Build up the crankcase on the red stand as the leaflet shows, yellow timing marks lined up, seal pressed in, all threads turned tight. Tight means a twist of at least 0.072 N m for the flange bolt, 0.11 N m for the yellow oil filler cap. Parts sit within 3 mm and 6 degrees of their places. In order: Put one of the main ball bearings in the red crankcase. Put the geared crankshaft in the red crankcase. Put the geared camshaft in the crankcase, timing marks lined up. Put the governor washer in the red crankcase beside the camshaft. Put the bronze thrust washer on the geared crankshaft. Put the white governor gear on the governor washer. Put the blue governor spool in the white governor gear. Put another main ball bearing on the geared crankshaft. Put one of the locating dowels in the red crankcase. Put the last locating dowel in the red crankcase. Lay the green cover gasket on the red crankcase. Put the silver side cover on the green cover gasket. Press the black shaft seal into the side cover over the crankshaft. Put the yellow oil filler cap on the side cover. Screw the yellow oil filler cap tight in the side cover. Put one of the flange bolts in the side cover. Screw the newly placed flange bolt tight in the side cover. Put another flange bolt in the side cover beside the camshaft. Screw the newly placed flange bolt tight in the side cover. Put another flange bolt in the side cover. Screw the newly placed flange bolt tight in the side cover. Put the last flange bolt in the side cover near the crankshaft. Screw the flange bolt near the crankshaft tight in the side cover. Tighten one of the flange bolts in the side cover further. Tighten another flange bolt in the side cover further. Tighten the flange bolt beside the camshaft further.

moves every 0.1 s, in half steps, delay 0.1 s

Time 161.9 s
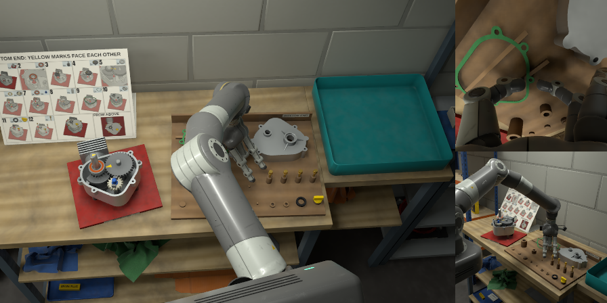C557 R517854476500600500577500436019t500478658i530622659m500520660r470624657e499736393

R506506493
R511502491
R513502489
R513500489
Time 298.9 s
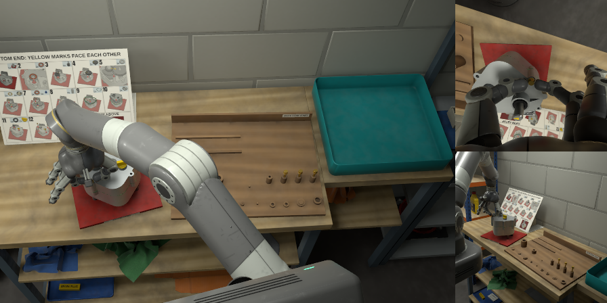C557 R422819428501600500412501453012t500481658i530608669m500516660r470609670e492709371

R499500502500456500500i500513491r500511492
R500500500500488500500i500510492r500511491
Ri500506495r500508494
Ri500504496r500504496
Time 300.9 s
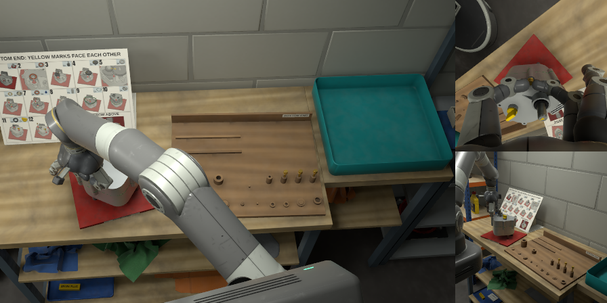C557 R421819428500600500414500551004t500485658i530601673m500512660r470607670e487709366

R504500501500490500500t500501500i500504498m500499500r500501500
R504498501500472500500t500499500m500501500
R502500501500438500500t500497500m500503500
R502500499500410500500t500496500m500503500
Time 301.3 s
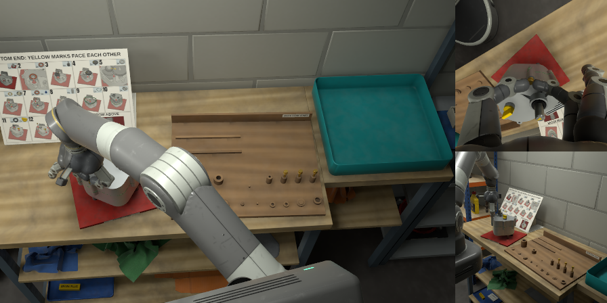C557 R422819428500600500404500529006t500484658i530604672m500513660r470609670e488709368

R501500498500398500500t500497500i500501499
R500500500500398500500
R500500500500400500500i500509494m500502500r500507495e512504516
R500500500500416500500i500513491r500509493
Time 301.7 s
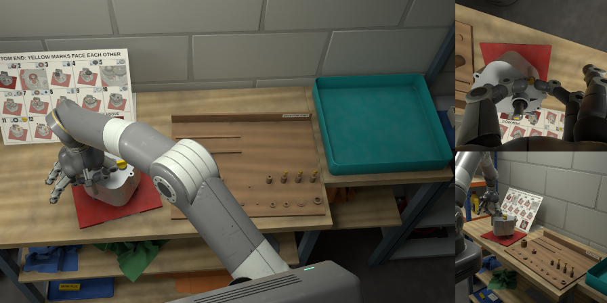C557 R422819428500600500412500453011t500481658i530607670m500516660r470610669e492709372

R501500498500456500500i500513491m500501500r500512490
Ri500509493
R500500500500500500500i500507495r500507494
Ri500505496r500505496
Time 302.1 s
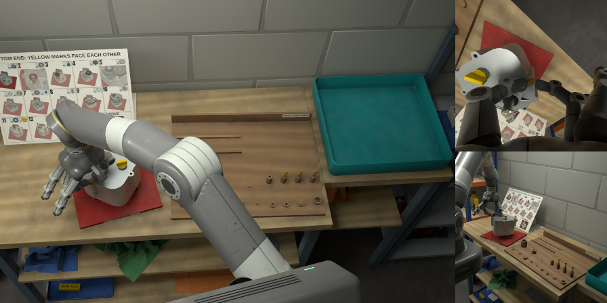C557 R422819428500600500423500436012t500481657i530621660m500517660r470621659e493709373

R500500500500500500500t500505501i500503497m500495500
R500500500500498500500
Rt500505500m500495500
R500500500500502500500t500501500m500495500
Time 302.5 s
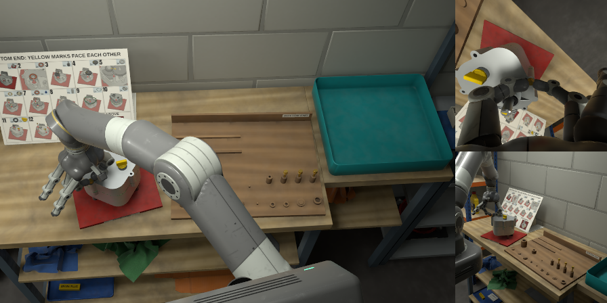C557 R422819428500600500424500435005t500485659i530624657m500513661r470625657e493709373

R498500499500522500500t500501499i500500501m500497498r500499501
R500500500500562500500t500502497i500498502m500495496r500496503
R500502500500592500500i500494505r500494505
R500502500500602500500t500504498i500493506m500495498r500493506
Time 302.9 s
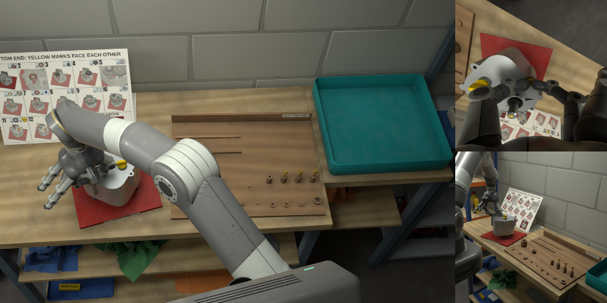C557 R422819428500600500404500472004t500484658i530622659m500512659r470621660e491709370

R502500501500604500500i500492506m500494498r500492506
R502500501500604500500t500505498i500492506r500492506
R502500501500588500500i500492506m500492497r500493505
R502502501500546500500i500492505m500491496r500492505
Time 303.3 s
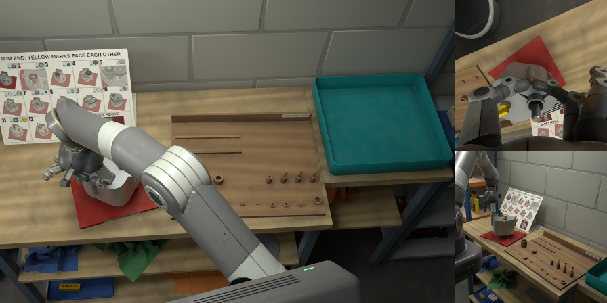C557 R422819428500600500411500546004t500485658i530612667m500512660r470612667e487710366

R502502501500512500500t500505497i500492505r500492505
Ri500492505m500491495r500492505
Ri500492505r500492504
R502500501500496500500t500503498i500497502m500494497r500497501
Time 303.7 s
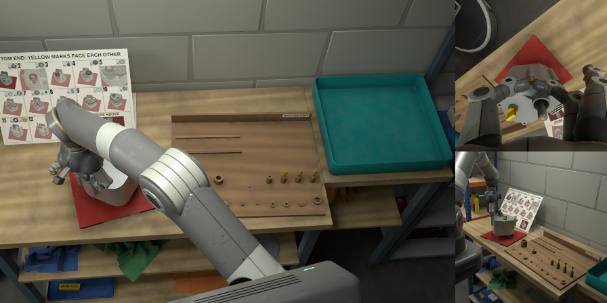C557 R422819428500600500414500551004t500485658i530602673m500512660r470602673e487710366

R502500501500492500500t500501500i500503498m500499500r500503498
R502500501500474500500t500499500i500505496m500501500r500506497
R502500501500436500500t500497500m500503500
R501500498500408500500t500496500m500504500
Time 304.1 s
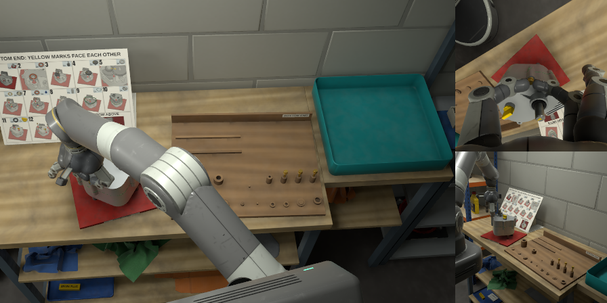C557 R422819428500600500404500528006t500484658i530605671m500513660r470606671e488709368

R501500498500400500500
R500500500500400500500i500507496r500507495
R500500500500400500500i500510494r500512491e512500516
R500500500500416500500i500511493r500514490
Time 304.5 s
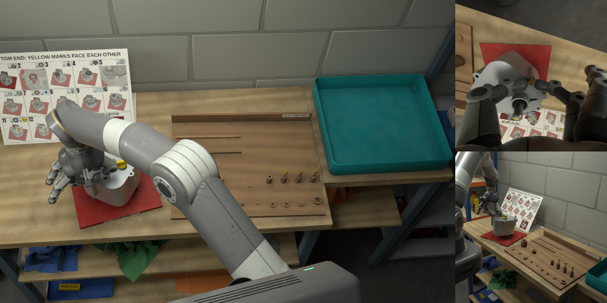C557 R422819428500600500412500453012t500481658i530612667m500516660r470612667e492709372

R500500500500456500500i500510493r500510492
Ri500509493r500507495
R500498500500500500500
Rr500502498
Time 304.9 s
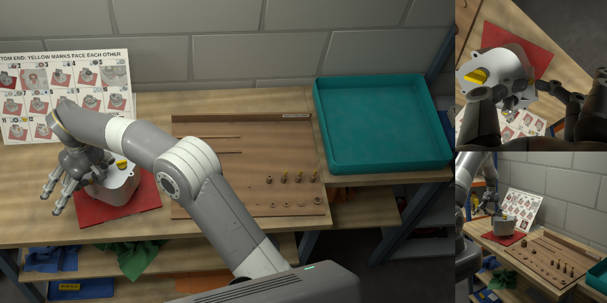C557 R422819428500600500423500436012t500481658i530623659m500516660r470624658e493709373

Rr500501499
R500500500500504500500t500505500i500501499m500495500
R500502500500508500500
R500502500500512500500t500505500m500495500
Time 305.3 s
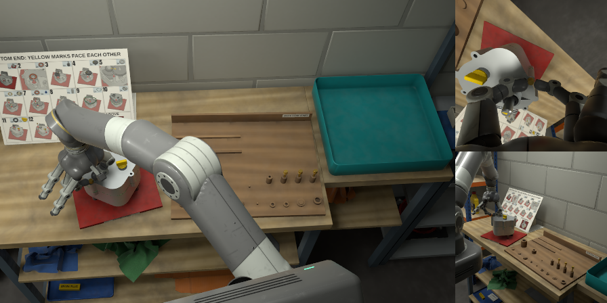C557 R422819428500600500421500438006t500484658i530624657m500513660r470625657e493709373

R500500500500512500500t500501500m500498500
R500500500500524500500t500501499i500499501m500497498r500498501
R500502500500558500500t500502498i500494505m500495497r500494505
R500502500500586500500i500493506r500493506
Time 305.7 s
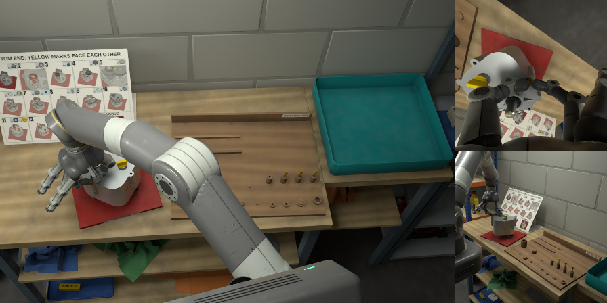C557 R422819428500600500408500460004t500485658i530623659m500512660r470622659e491709371

R500502500500596500500t500503499i500492506m500495498r500494505
R502500501500598500500i500493505r500493505
R502500501500596500500i500494505r500492505
R502502501500580500500i500495504r500494504
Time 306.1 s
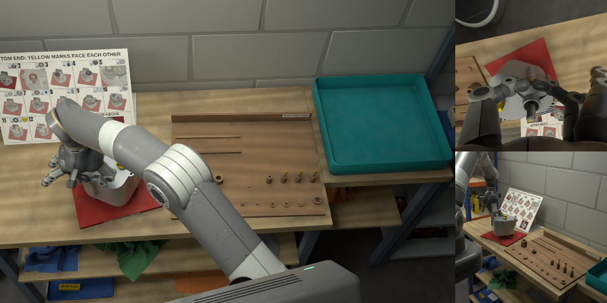C557 R422819428500600500406500533004t500485658i530614666m500512660r470613665e488709367

R502502501500542500500
R500502500500512500500t500502498i500501499r500498502
Ri500501499
hold
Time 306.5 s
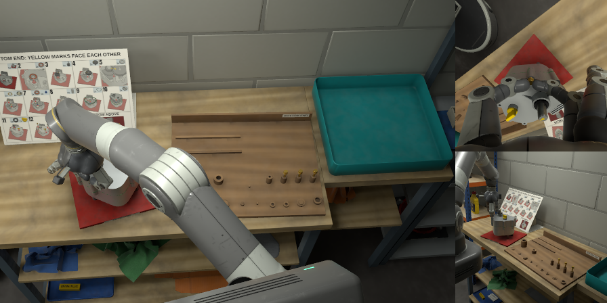C557 R421819428500600499414500551004t500485658i530612667m500512660r470610668e487710366

R502500499500496500500t500502499i500499501m500497499
R502500499500492500500t500501500m500499500r500501499
R502500499500474500500t500499500m500501500r500501499
R501500498500436500500t500497500m500503500
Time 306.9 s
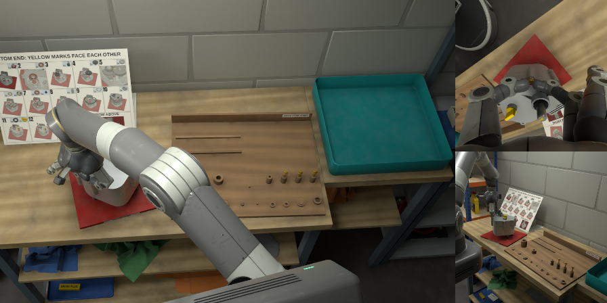C557 R422819428500600500410500543005t500485658i530611668m500513660r470610668e488709367

R501500498500408500500t500496500m500503500
R500500500500400500500m500503500
R499498502500400500500i500506496r500506496e513502514
R500500500500400500500i500509493r500510493
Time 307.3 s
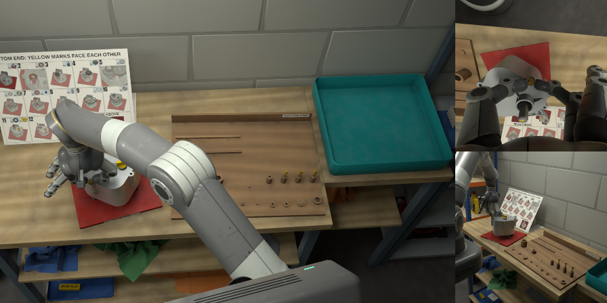C557 R422819428501600500404500470011t500481658i530612667m500516660r470612667e491709371

R500500500500416500500i500509493r500510492
R502500501500456500500i500508493r500508494
Rr500505496
Ri500503497
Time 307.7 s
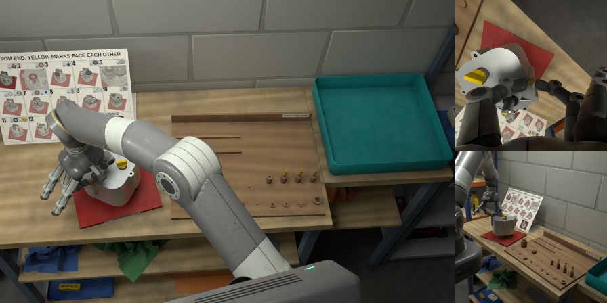C557 R422819428501600500423500436012t500481657i530621660m500516660r470624658e493710373

Ri500505496r500501499
R500500500500500500500t500505501i500504496m500495500
R500500500500498500500
Rt500505500i500501499m500495500
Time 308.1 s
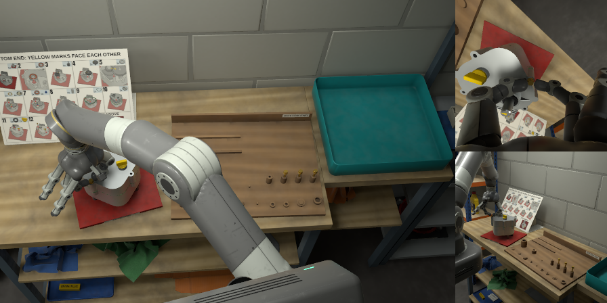C557 R422819428501600500423500436006t500484658i530624657m500513660r470624657e493710373

R500500500500502500500t500499500m500495500
R500500500500522500500t500501498i500499501m500497498r500499501
R500502500500562500500t500503497i500494505m500495496r500495504
R501502502500592500500t500503498i500493506r500493506
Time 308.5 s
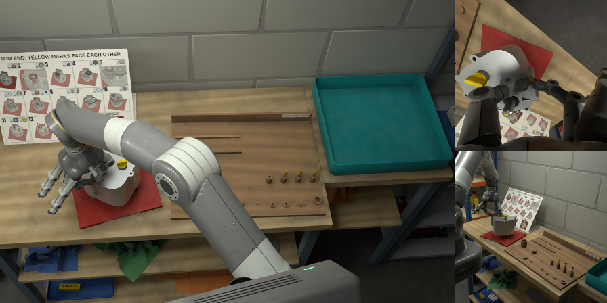C557 R422819428501600500411500455004t500484658i530623658m500512660r470623658e492710372

R501500502500602500500t500504499i500492506m500495498r500492506
R501500502500604500500i500492506r500492506
R502500501502604501500i500492505r500493505
R502502501502586501500i500493505m500494497r500493505
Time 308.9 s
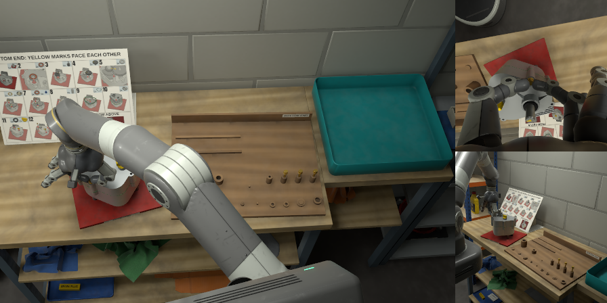C557 R422819428500600500405500532004t500485658i530613666m500512660r470613666e488709367

R502502501500546500500t500503498i500494504m500493497r500493504
Rt500504498i500494504m500492496r500494504
Ri500493504r500493504
Rt500505497i500493504m500491495r500493504
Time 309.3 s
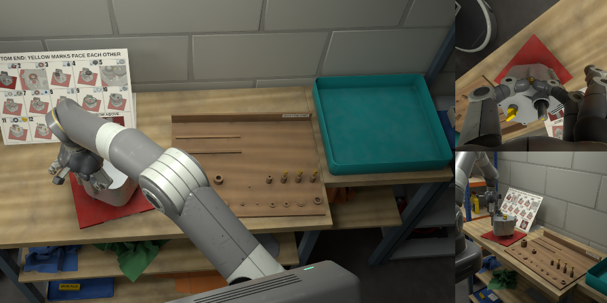C557 R422819428500600500414500551004t500485658i530605671m500512660r470605671e487709366

R502502501500496500500t500503498i500497501m500494497r500497501
R502500501500492500500t500501500i500503498m500499500r500503498
R502500501500474500500t500499500i500505497m500501500r500505497
R502500501500436500500t500497500m500503500
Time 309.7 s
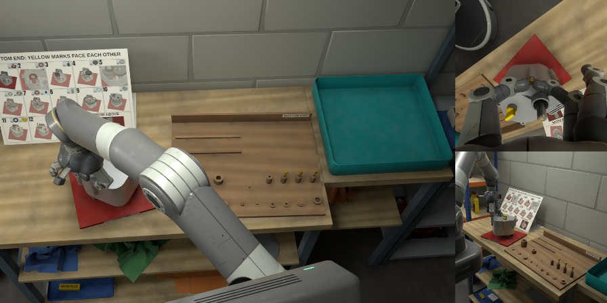C557 R422819428500600500410500543004t500485658i530605671m500513660r470605671e487709367

R500500500500408500500t500496500m500504500r500502499
R500500500500400500500
R501500498500400500500i500507496r500507496
R501500498500400500500i500511493r500511493
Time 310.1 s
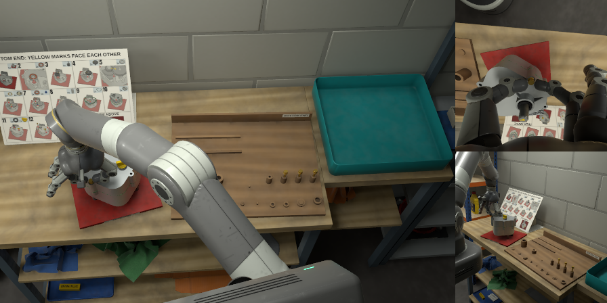C557 R422819428500600500404500470012t500482658i530608669m500516660r470608669e492709371

R500500500500416500500i500512491r500513491e509502511
R500500500500456500500i500511492r500510492
Ri500508494r500507494
hold
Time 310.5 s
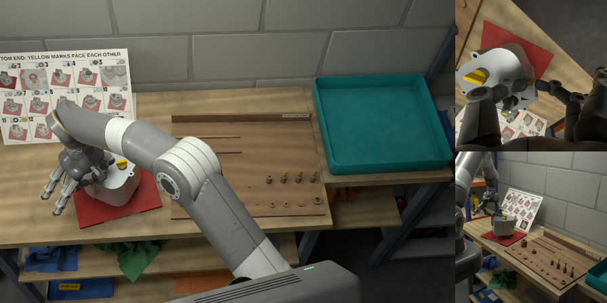C557 R422819428500600500423500436012t500481658i530623658m500516660r470622659e493709373

Ri500501499
R500500500498500499500t500505500i500501499m500495500r500502499
R500500500498496499500
R500500500500496500500t500505500m500495500
